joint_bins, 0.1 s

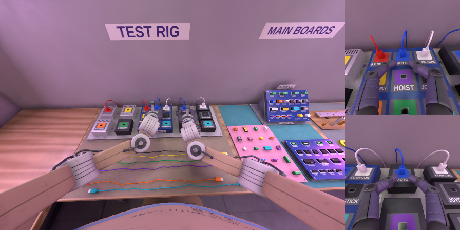R joints 34 2 -69 73 49 -45 116, 581 -75 876, 93 0 -37, 0 -100 0, 20, tips 0 -17 145, 0 20 147. L joints 37 7 -67 80 40 -59 121, 580 102 876, 86 2 -50, 3 -100 0, 24, tips 0 21 146, 0 -20 147. Torso joints 507. Base. Head 0 48. Camera 99 0 1375, 67 0 -75, 0 -100 0

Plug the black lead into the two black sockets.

128 128 128 128 128 128 128 47 128 128 128 128 128 128 128 128 128 128 128 128 128 50 128 128 128 128 128 128 128 128 128 128 128 128
